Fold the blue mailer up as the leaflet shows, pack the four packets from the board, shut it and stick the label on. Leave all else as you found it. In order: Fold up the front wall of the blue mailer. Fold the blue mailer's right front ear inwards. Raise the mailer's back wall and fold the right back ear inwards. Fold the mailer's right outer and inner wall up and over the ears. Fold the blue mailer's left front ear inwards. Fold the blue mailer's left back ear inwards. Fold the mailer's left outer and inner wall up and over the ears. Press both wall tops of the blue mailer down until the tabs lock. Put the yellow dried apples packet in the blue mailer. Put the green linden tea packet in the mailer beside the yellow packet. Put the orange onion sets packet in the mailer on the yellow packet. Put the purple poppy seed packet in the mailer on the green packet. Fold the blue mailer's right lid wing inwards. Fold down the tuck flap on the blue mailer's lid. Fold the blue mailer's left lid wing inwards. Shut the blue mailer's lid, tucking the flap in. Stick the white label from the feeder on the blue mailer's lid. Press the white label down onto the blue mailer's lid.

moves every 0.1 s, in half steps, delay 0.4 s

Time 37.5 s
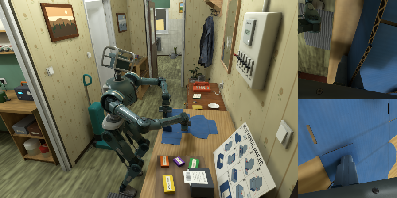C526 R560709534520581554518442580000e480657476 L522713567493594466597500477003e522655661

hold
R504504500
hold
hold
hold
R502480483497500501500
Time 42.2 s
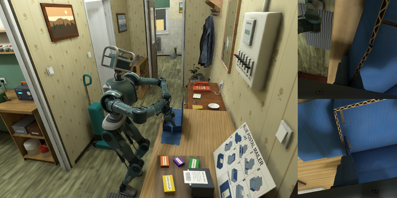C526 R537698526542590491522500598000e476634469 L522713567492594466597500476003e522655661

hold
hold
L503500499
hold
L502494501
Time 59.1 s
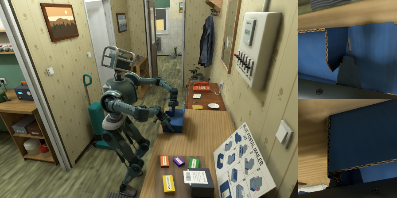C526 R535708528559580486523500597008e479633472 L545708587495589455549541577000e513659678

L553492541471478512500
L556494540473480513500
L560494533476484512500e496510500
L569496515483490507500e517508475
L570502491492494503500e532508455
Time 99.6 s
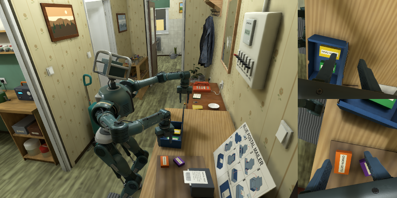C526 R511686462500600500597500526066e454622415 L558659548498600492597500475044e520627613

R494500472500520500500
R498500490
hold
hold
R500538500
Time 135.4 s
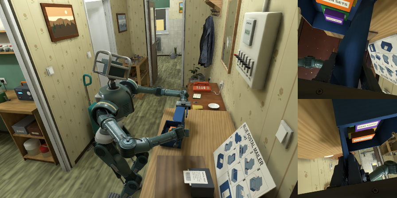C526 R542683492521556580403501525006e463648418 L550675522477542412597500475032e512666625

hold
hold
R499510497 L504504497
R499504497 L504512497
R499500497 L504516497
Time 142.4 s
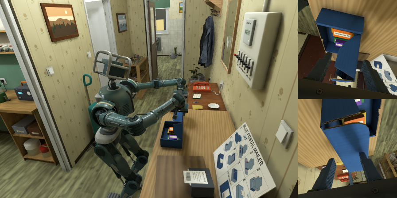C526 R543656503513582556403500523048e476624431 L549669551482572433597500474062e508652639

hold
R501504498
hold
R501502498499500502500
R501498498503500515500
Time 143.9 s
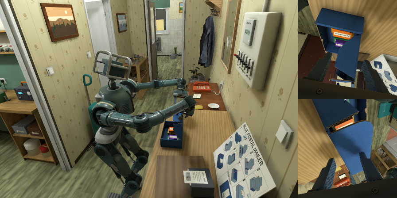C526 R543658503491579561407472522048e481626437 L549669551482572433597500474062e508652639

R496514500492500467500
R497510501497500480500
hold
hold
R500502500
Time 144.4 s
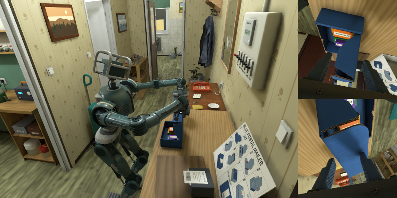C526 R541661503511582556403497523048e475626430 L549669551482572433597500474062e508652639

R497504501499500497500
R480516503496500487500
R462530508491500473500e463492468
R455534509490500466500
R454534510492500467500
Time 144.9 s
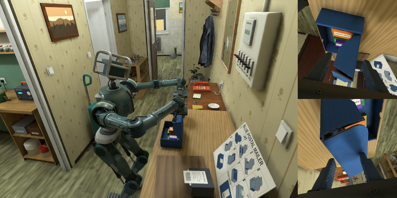C526 R541661504514582556403501523048e474626428 L549670551482572433597500474062e508652639

R457542510491500469500
R461548507491500469500
R466552505491498469500
R469556504490498470500
R475558505492500471497
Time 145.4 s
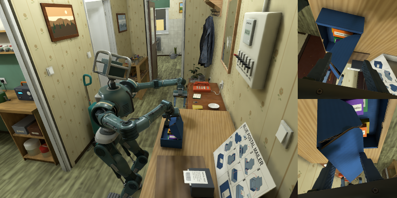C526 R529670506538578550407530522049e464625420 L549669551482572433597500474062e508652639

R479558505494500477496
R479552505497500492500
R482544504502502510500
R487530503506502523500
R490518502508500533500
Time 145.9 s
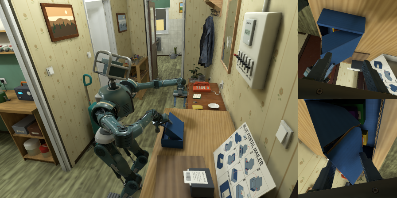C526 R521682508557568546418555519045e459634416 L549670551482572433597500474062e508652639

R491512500506500537503
R492510503509500536500
R493510501509500536500
R495506502508500533500
R496504503504500522500e512494508
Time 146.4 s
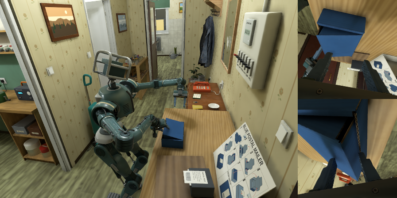C526 R517690509545575548411540521045e461634417 L549670551482572433597500474062e508652639

hold
hold
hold
R501508498504500513500
R502516496507498526500
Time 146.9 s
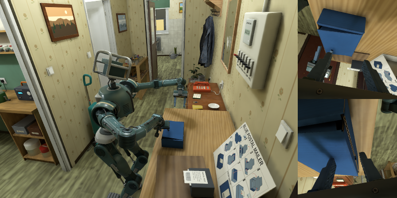C526 R515692509524581553404514522048e463632418 L549670551482572433597500474062e508652639

R502520496503498520500
R501518498500498509500
R501512498501500503500
hold
hold
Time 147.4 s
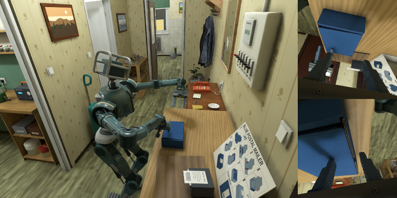C526 R515695509513582556402501521048e465635419 L549670551482572433597500474062e508652639

R502472474488502494486
R503434450476502486500e470442485
R505414442473502477500e463438485
R508422439474502476500e460450486
R517446435478504473500
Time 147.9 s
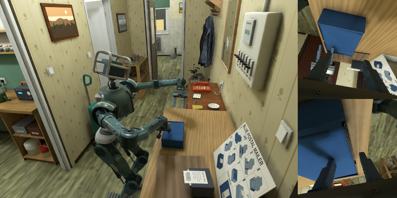C526 R515695508513582555402501521048e464634419 L549670551482572433597500474062e508652639

R525470429481504470500
R529488429482504469500
R533494430483506467500
R533496430485506468500
R532498429486504466500
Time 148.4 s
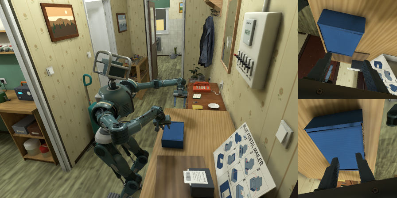C526 R519676491535587535407529521034e452623413 L549670551482572433597500474062e508652639

R532498429486504466500
R533498430486506466500
R533498430485506468500
R533496430485504468500
R534496428486504466500e467516494
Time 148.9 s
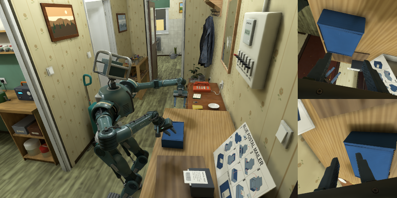C526 R528675470565574519424562518034e439628408 L549670551482572433597500474062e508652639

R533498427486506466500 Le498496504
R533496430484506465500
R533498431486506466500
R532498429486506466500
R531496435485504468500
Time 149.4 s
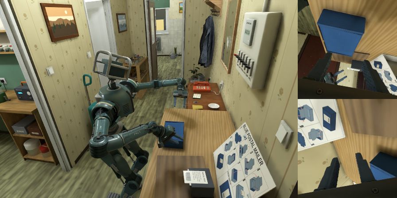C526 R537674452584554509445583512034e430634405 L549670551482572433597500474062e508652639

R518498460489502481500
R505500487496500494500
hold
hold
B500499500
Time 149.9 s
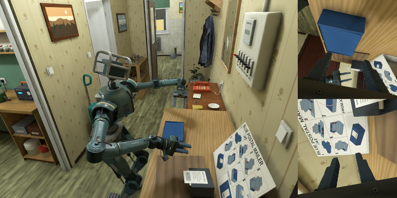C526 R546673433596527499473596502034e427641405 L549670551482572433597500474062e508651639

B497496500
B493490500
R498498499 B488482500
B483476500
B479472500
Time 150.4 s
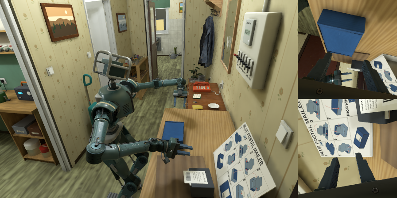C526 R545673433597526499474597502034e426641404 L549670550481572433597500474062e507651638

B477469500
B476467500
B477467500
B478470500
B481474500
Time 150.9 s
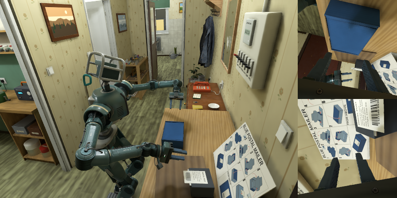C526 R533673422597526499474597502034e414641394 L536670540482572433596500474062e495651628

B484478499
B488484499
B493491500
hold
hold
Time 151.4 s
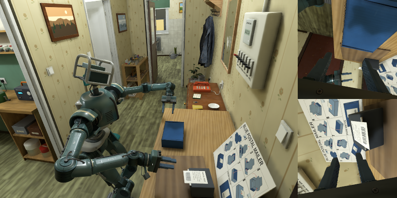C526 R518673409597526499474597502034e399641381 L522669527482572433596500474062e480651615

hold
hold
hold
hold
R513522500
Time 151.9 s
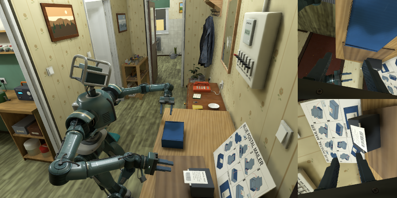C526 R516673408597526499474597502034e397641379 L520670525482572433596500474062e478651613

R525546499
R534560499
R534560499
R521538499
hold
R500500500
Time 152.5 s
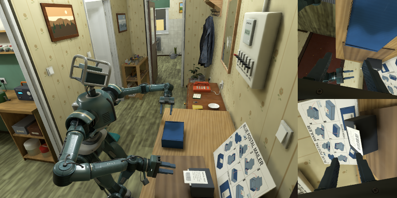C526 R521681407597526499474597502034e402644380 L520670525482572433596500474062e478651613

hold
R500500500
hold
R507506499
R523516498
R533520497
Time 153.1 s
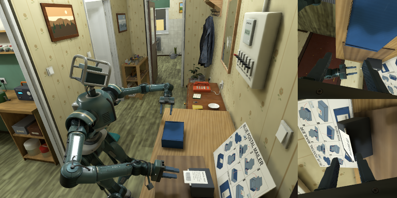C526 R523686407597526499474597502034e406647381 L520670525481572433596500474062e478651613

R533514497
R532506498
R530500499
R522498500
R511500501
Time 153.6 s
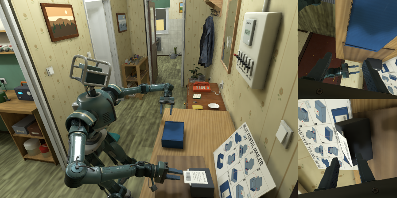C526 R530689406597526499474597502034e411650383 L520670525482572433596500474062e478651613

hold
hold
hold
hold
hold
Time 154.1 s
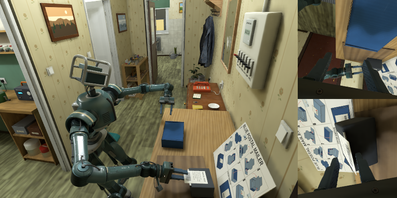C526 R534689407597526499474597502034e415650384 L520670525481572433596500474062e478651613

hold
hold
R500500500500500500493 L500500500500500500493
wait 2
R500500500500500500493 L500500500500500500493
hold
R500500500500500500493 L500500500500500500493
hold
R500500500500500500495 L500500500500500500493
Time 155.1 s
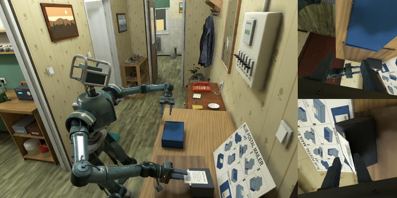C526 R534689407597526499474597502020e415650384 L520670525481572433596500474048e478651613

hold
R500500500500500500497 L500500500500500500494
hold
hold
R502490501 L521502506508498497500
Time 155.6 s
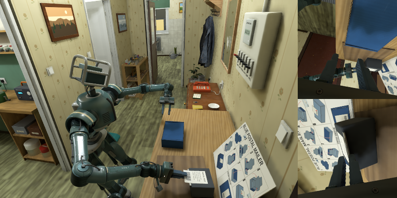C526 R534689407597526499474597502006e415650384 L520670525481572433596500474034e478651613

R504470500 L556508517523496494500
R506452501e502466496 L579512525533496492500
R502442501e500454496 L587514528536496491500
R496436498 L577514517536496491500
R496434498 L559514494533496492500
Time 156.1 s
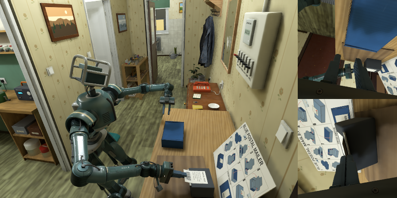C526 R534688407597526499474597502000e415649384 L523670527483575436597500475028e481649610

R498450499 L531514462528498494500
R498476499 L499512428522498496500
L476512405517500497500
R500500500 L470512400513500500500e514488429
L476510423509500500500
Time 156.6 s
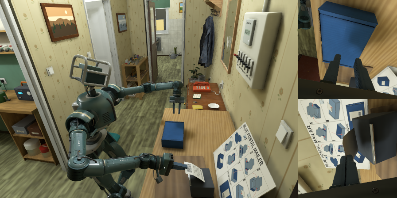C526 R534670407597526499474597502000e414637383 L543674528491593465598501478028e490642592

L489504465504500500500
hold
hold
hold
hold
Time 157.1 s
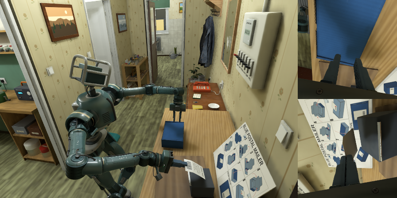C526 R534670407597526499474597502000e414637383 L537676507491597476598503479028e494639576

hold
L499500502
L499498502
hold
hold
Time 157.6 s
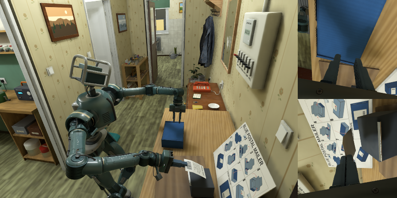C526 R534670407597526499474597502000e414637383 L537676507491597475598503479028e494639576

hold
R494504542500502500500
R489508584500504500500
R486510603500506500500
R486508603
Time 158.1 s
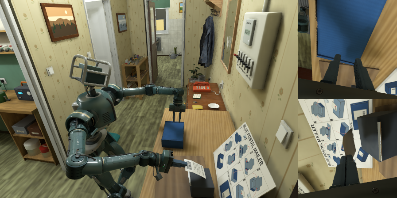C526 R534670407597526498474597502000e414637383 L537676507491597475598503479028e493639576

R485510600500504500500e554502523
R485508600500504500500e559504530
R488508599500504500500e562508533
R486510598500504500500
R485510600500504500500
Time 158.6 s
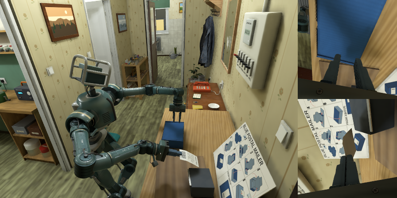C526 R530672432596526495474597504000e424639387 L537676507491597475598503479028e493639576

R487508601498504499500
R486510598498504499500e571512567
R486508598500504500500
R486508598500504500500
R486510598500504500500
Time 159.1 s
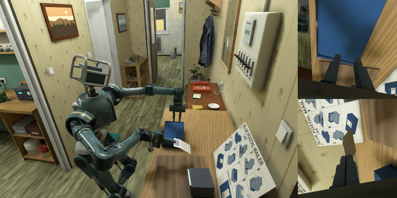C526 R526675462596526491475597504000e442644399 L537676507491597475598503479028e493639576

R490508596500504500500e551516589
R495508589500504500500
R503508582
R510508577
R513506572
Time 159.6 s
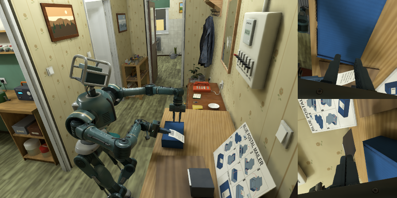C526 R523677486596526487475597505000e458648422 L537676507491597475598503479028e493639576

R512506564
R508504538e508500538
R503500513
hold
hold
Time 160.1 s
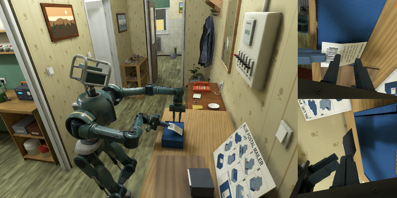C526 R525679507596526486475597506000e465653442 L537676507491597475598503479028e493639576

R496512500 L498516499
R492522498500498500500 L497532496
R489524499501498503500 L496538494
R488522501502498505500 L496536494
R487524503501498507500 L496536496
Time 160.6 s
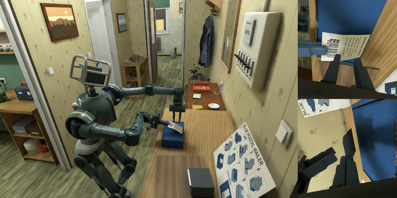C526 R525680509596526486475597505000e465653444 L537677507491597475598503479028e493640576

R487524503501500512500 L496536494
R490524502504500518500 L495538493
R493524501506500523500 L495536493
R496526500505500525500 L497536496
R497524501504500522500 L500532500
